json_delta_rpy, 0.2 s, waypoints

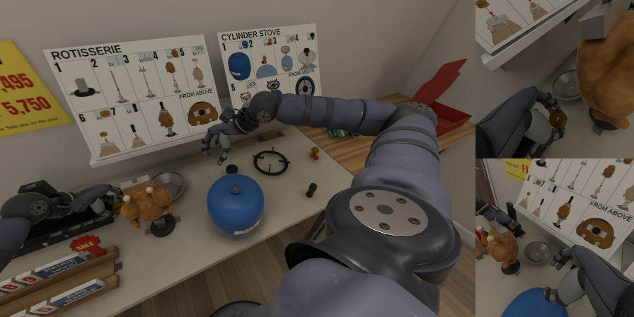R 468 -255 272, -3 39 -92, 100 8 0, 44, tips 15 17 124, 24 76 125, 6 76 126, -10 40 66, -22 39 59. L 611 51 121, -11 -19 -98, -71 70 -5, 30, tips 15 -23 124, 24 -68 125, 6 -69 125, -10 -41 56, -22 -41 52. Base. Head -40 45. Camera 112 -52 664, 54 -46 -71, -64 -77 0

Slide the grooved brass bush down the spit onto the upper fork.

{"right": {"position": {"x": 0.3, "y": 32.3, "z": -0.2}, "rotation": {"roll": 11.9, "pitch": 1.1, "yaw": 0.2}, "grip": 0.47, "thumb": {"thumb_x": 0.1, "thumb_y": -0.2, "thumb_z": 0.0}, "index": {"index_x": 0.0, "index_y": 0.1, "index_z": 0.0}, "middle": {"middle_x": 0.0, "middle_y": 0.5, "middle_z": 0.0}, "ring": {"ring_x": -0.1, "ring_y": 0.1, "ring_z": -0.7}, "little": {"little_x": 0.3, "little_y": -0.1, "little_z": -0.5}}, "left": {"position": {"x": -22.1, "y": 0.5, "z": 96.9}, "rotation": {"roll": 2.3, "pitch": 2.0, "yaw": -0.4}, "grip": 0.17, "thumb": {"thumb_x": 1.3, "thumb_y": -16.0, "thumb_z": -3.8}, "index": {"index_x": -1.2, "index_y": 7.7, "index_z": -2.0}, "middle": {"middle_x": -0.6, "middle_y": 8.2, "middle_z": -2.4}, "ring": {"ring_x": 0.1, "ring_y": -1.9, "ring_z": -0.7}, "little": {"little_x": 0.1, "little_y": -0.8, "little_z": -0.8}}, "base": {"forward": -0.1, "left": 0.0, "turn_left": 0.0}, "head": {"pan": 0.1, "tilt": 0.0}}
